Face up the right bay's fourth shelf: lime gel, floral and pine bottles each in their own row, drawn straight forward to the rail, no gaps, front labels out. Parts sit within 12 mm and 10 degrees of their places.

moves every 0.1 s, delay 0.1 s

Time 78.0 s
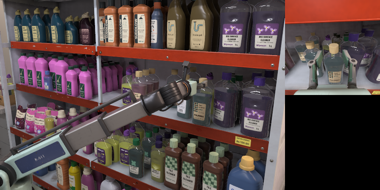C514 R560554522558500581581500442057e505566479

hold
hold
R505501506
R510501514
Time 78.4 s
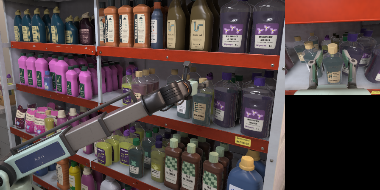C514 R561554522559500581581500441057e505566479

R517501522
R519500526
R518500524
R514500519
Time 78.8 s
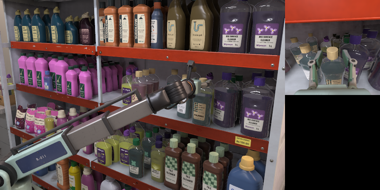C514 R567554530559500581581500441057e511565486

R508500511
hold
hold
R500499500500500500460
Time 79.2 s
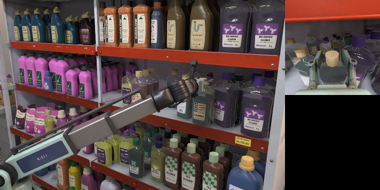C514 R569554533559500581581500441058e513565488

R500499500500500500460
R500500500500500500460
R500500500500500500460
R500500500500500500467
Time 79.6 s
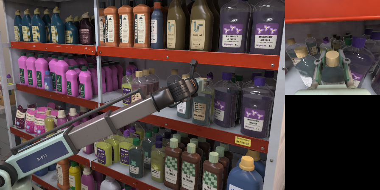C514 R569554533559500581581500441033e513565488

hold
R500498500
R500489500
R500479500
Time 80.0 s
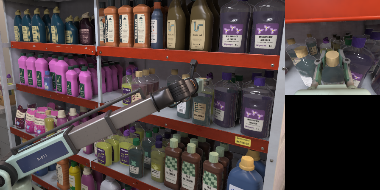C514 R569554533559500581581500441033e513565488

R499478500
R499486500
hold
hold
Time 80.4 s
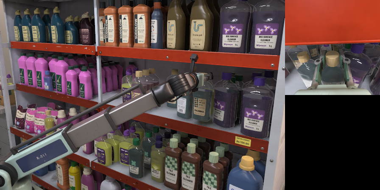C514 R569549533559500581581500441033e513560488

hold
R493498499
R485497498
R470497497
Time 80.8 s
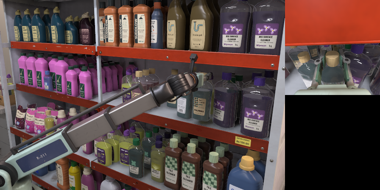C514 R567548533559500581581500441033e511560488

R456497499
R444498509
R438499522
R438499537
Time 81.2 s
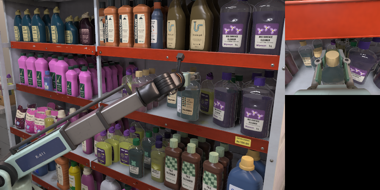C514 R550548535559500581581500441033e495560490

R442499548
R451498555
R462499560501500500500
R478500563
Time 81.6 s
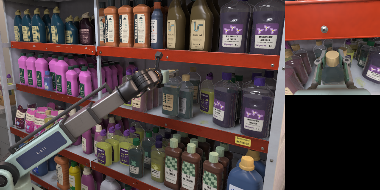C514 R532548554559500581581500441033e477562506

R493502565500500500500
R506505562
R513508557
R515506547
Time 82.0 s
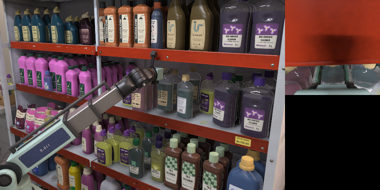C514 R532549575559500581581500441033e477563524

R515503538
R511503526
R508505516
R503509508
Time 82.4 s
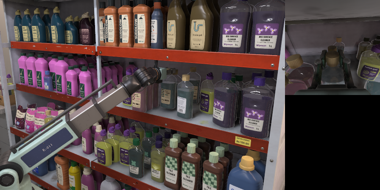C514 R536551586559500581581500441033e482564534

R501510503
R500508501
hold
hold
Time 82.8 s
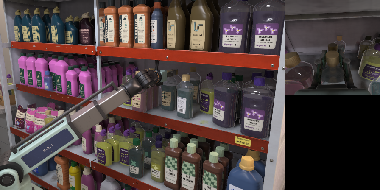C514 R536554587559500581581500441033e482567535

hold
R500501499500500500524
hold
hold
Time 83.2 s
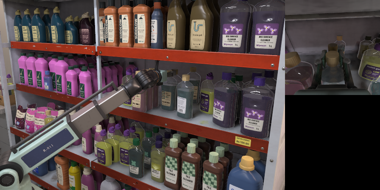C514 R536554587559500581581500441033e482567535

hold
hold
hold
hold
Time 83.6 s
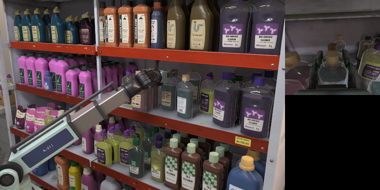C514 R536554587559500581581500441057e482567534

R500499500
hold
hold
R498500497500499500500
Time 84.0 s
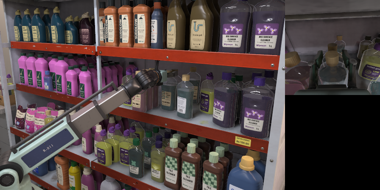C514 R536554587559500581581500441057e482567534

R494500492500498500500
R488501480500495500500
R481501465500490500500
R481501450500486500500
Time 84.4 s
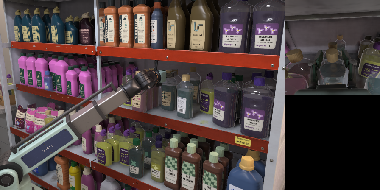C514 R533555581555500584584500445057e481567528

R484500440500481500500
R494499436500478500500
R505499436500476500500
R517499439500474500500
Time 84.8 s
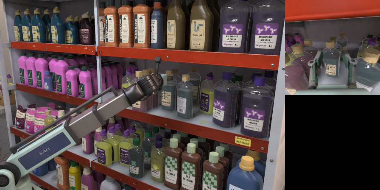C514 R530554560533500594594500467057e489567505

R527499445500473500500
R536500455500471500500
R544500468500470500500
R547500483500471500500
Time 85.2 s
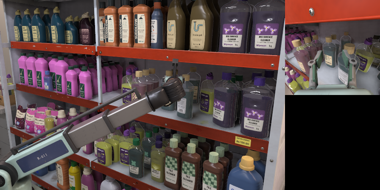C514 R540554544501500600600500499057e517565488

R546500496500473500500
R538500503500478500500
R527500505500484500500
R516500504500490500500
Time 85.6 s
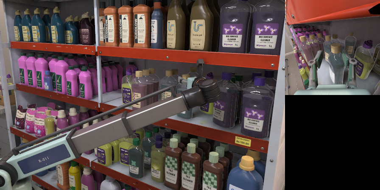C514 R554554543473500596596500527057e546564489

hold
hold
hold
hold
R498500508
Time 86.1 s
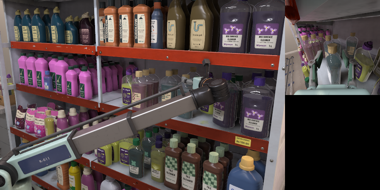C514 R556554544469500595595500531057e550564490

R495500517
R491500527
R490500531
R490500528
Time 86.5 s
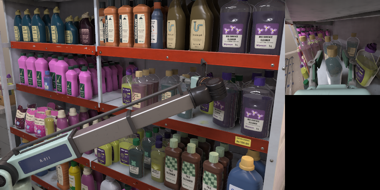C514 R553554551469500595595500531057e548564497

R493500522
R496500512
hold
hold
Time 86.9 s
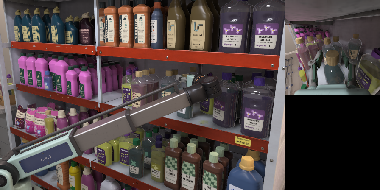C514 R551554557469500595595500531057e546564502

R500500500500500500460
R500500500500500500460
R500500500500500500460
R500500500500500500460
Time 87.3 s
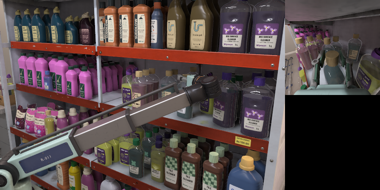C514 R551554557469500595595500531031e546564502

R500500500500500500490
R500500500500500500490
R500499500500500500490
R500493500
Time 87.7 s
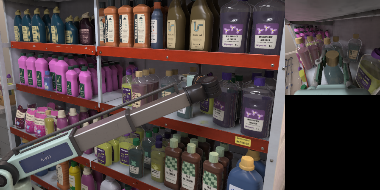C514 R551554557469500595595500531031e546564502

R500486500
R499486500
R499491500
R500496500
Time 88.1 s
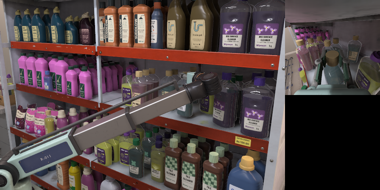C514 R551551557469500595595500531031e546561502

hold
hold
hold
R500499499500503500500
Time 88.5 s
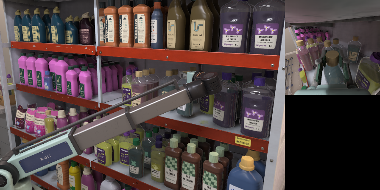C514 R551551557469500595595500531031e546560502

R501499497500508500500
R503499494500516500500
R505499491500524500500
R506499488500531500500
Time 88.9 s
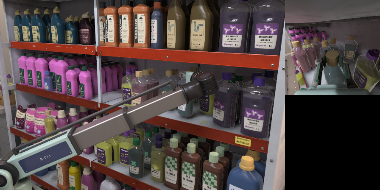C514 R553551555485500599599500515031e538561499

R507498486500536500500
R508498484500538500500
R508499484500539500500
R508499484501539500500
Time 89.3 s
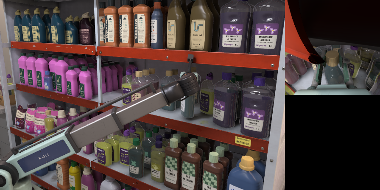C514 R556551551528501596596500472031e517562496

R508499484501540500500
R508499483500540500500
R507498482500540500500
R507496482500539500500
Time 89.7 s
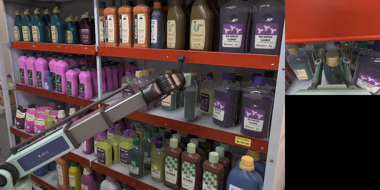C514 R559551545568501573573500432031e498563502

R507495483500538499500
R506492484500535499500
R506490486500531499500
R506490487501529499500
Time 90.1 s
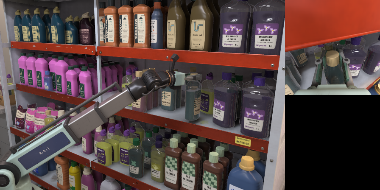C514 R561550539592501539539500408031e488562514

R506492488500528499500
R507495489500528499500
R508496488500529499500
R511497488500530500500
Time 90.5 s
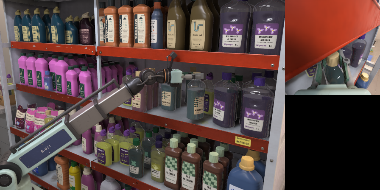C514 R564549535600501507507500400031e486561526

R512498488500529499500
R512500490500525499500
R511504492500520499500
R509508495500514499500
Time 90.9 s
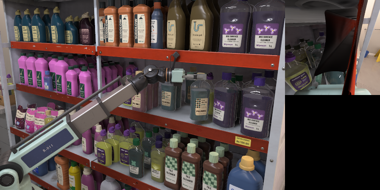C514 R568549531597500477477500403031e492561538

R506511497500509499500
R503513498501505500500
R501512499
R500507500
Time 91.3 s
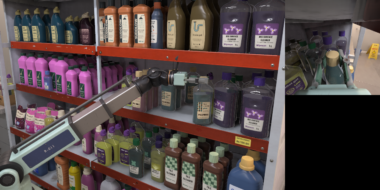C514 R570554531595500469469500405031e495565541

R499502500
hold
hold
R500499500
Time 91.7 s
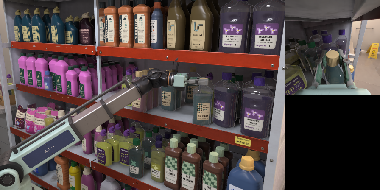C514 R570554531595500469469501405031e495566541

hold
hold
hold
hold
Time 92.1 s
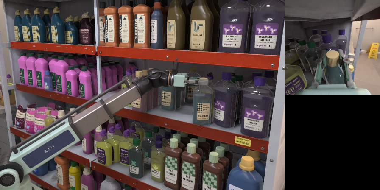C514 R570554531595500469469501405031e495566541

hold
hold
hold
R500500500500500500526
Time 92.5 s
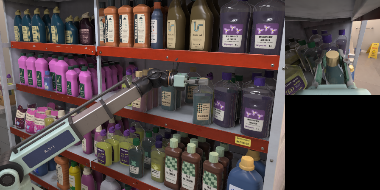C514 R570554531595500469469500405031e495566541

hold
R499501500
hold
hold
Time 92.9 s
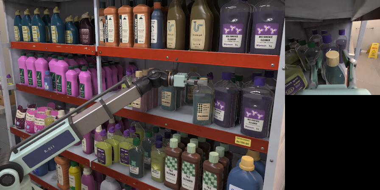C514 R569554531595500469469501405057e494566541

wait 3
R499499500
R494500502499499500500
R486501505499497500500
R474502511500493500500
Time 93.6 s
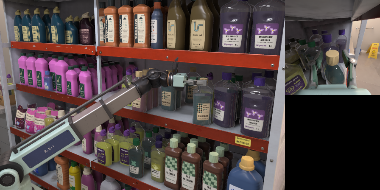C514 R568555531595500470470500405057e492566541

R464502517500489500500
R466501524500485500500
R475501530500482500500
R494501538500478500500
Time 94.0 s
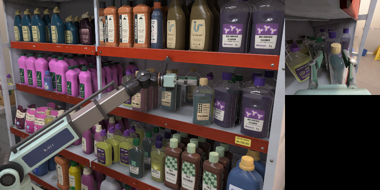C514 R557555539599500485485500401057e480567540

R510501545500475500500
R525501549500473500500
R534501549500472500500
R537501545500474500500
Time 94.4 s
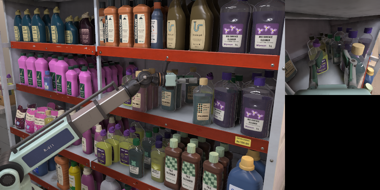C514 R563556555599501516516500401057e486567539

R535500540501477499500
R528500530501482499500
R520500520500488500500
R511501511500493500500
